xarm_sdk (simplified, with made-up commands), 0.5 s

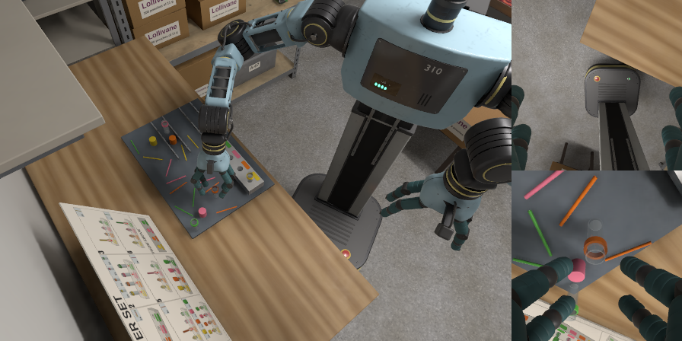R 442 -343 86, 32 13 -94, -36 93 0, 37, tips 19 -26 131, 19 26 131, -19 27 131, -19 -27 131. L 434 126 371, 0 0 -100, 0 -100 0, 112, tips 19 66 131, 19 -66 131, -19 -66 131, -19 66 131. Base. Camera 830 -38 965, -48 -22 -85, -48 88 4
right.set_servo_cartesian([442.4, -342.7, 86.1, 179.9, 20.2, -159.0])
right.set_gripper_position(279)
right.move_thumb(18.6, -26.3, 130.9)
right.move_index(18.6, 26.5, 130.9)
right.move_middle(-18.6, 26.8, 130.6)
right.move_ring(-18.6, -26.8, 130.6)
left.set_servo_cartesian([433.7, 126.1, 370.5, -180.0, 0.1, 0.0])
left.set_gripper_position(850)
left.move_thumb(18.6, 66.1, 131.0)
left.move_index(18.6, -66.1, 131.0)
left.move_middle(-18.6, -66.1, 131.0)
left.move_ring(-18.6, 66.2, 131.0)
base.move(0.0, 0.0, 0.0)

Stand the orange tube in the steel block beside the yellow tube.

right.set_servo_cartesian([442.8, -343.8, 63.6, 180.4, 19.9, -158.8])
right.set_gripper_position(276)
right.move_thumb(18.6, -26.2, 130.9)
right.move_index(18.6, 26.2, 130.9)
right.move_middle(-18.6, 26.9, 130.6)
right.move_ring(-18.6, -26.9, 130.6)
left.set_servo_cartesian([433.9, 126.0, 370.5, -180.0, 0.1, 0.0])
